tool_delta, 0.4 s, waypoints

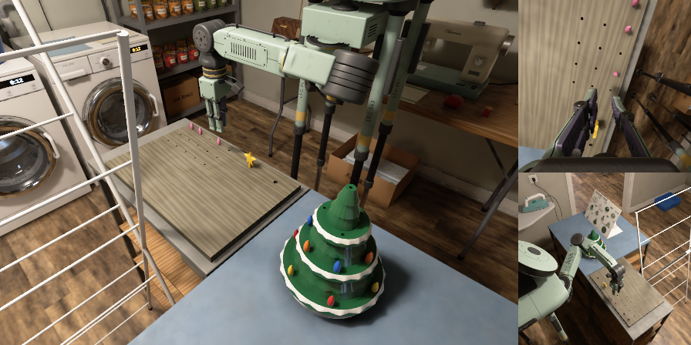R -114 465 800, 1 100 0, 50 0 87, 24. Base. Camera 591, 0 63 77, 100 -1 0

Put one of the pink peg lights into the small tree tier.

R540528553501501504500 B500500500
